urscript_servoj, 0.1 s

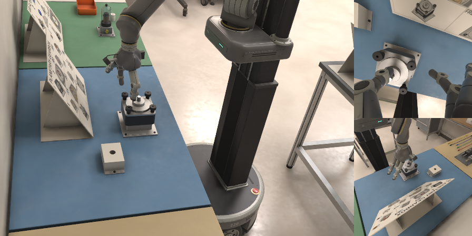R joints -37 43 -36 116 34 41 41, 531 50 146, -1 0 -100, 14 -99 0, 90, tips 0 -62 176, 30 124 157, 0 51 178, -30 121 160. Torso joints 884. Base. Camera 960 1364 1044, -37 -72 -59, -92 37 12
servoj([-0.6401, 0.7587, -0.6338, 2.0332, 0.5998, 0.7133, 0.7108])
rq_move(105)
set_thumb([0.000, -0.062, 0.176])
set_index([0.030, 0.124, 0.157])
set_middle([0.000, 0.051, 0.178])
set_ring([-0.030, 0.121, 0.160])
set_torso([0.884])
set_base([0.000, 0.000, 0.0000])

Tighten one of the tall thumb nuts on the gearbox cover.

servoj([-0.5926, 0.7790, -0.5744, 2.0073, 0.5960, 0.6742, 0.6018])
rq_move(136)
set_thumb([0.000, -0.053, 0.176])
set_index([0.030, 0.125, 0.157])
set_middle([0.000, 0.039, 0.167])
set_ring([-0.030, 0.126, 0.156])
set_base([0.000, 0.000, 0.0004])
